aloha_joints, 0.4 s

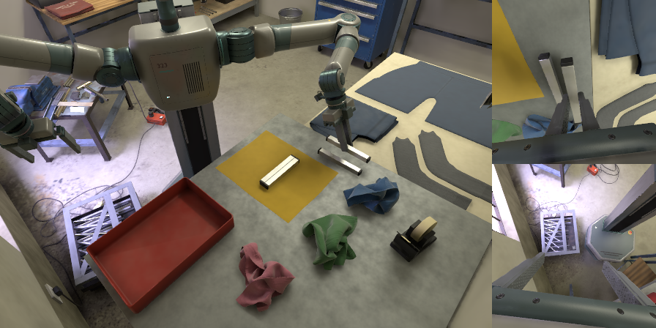R joints -15 120 18 120 -52 94 -145, 350 -439 221, -37 0 -93, 0 100 0, 128. L joints 99 94 -105 133 -118 78 -107, 451 537 57, 37 21 -91, -50 86 0, 20. Torso joints 660. Base. Camera 1181 0 887, -67 14 -73, 25 97 -5
[1.725, 1.639, -1.826, 2.318, -2.065, 1.355, -1.872, 0.16, -0.270, 2.089, 0.307, 2.098, -0.915, 1.642, -2.537, 1.00, 0.660, 0.000, 0.000, 0.000]

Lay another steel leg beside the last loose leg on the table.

[1.662, 1.623, -1.872, 2.310, -2.146, 1.291, -1.825, 0.00, -0.270, 2.089, 0.307, 2.099, -0.916, 1.643, -2.537, 1.00, 0.660, 0.000, 0.000, 0.000]
